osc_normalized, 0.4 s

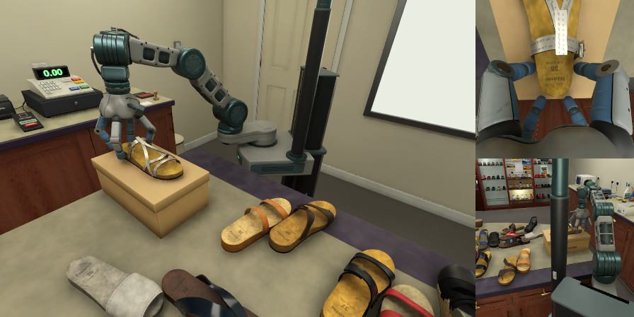R 553 328 143, 6 1 -100, 100 0 6, 79, tips 0 -59 157, 58 0 156, 0 39 157, -39 0 157. Camera 304 998 473, -12 -86 -50, -99 11 4

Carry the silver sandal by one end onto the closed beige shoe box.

[0.000, 0.001, 0.006, 0.000, 0.000, 0.000, -0.30, 0.000, 0.047, 0.002, -0.051, 0.000, 0.004, 0.000, 0.013, 0.003, -0.019, 0.000, 0.002]
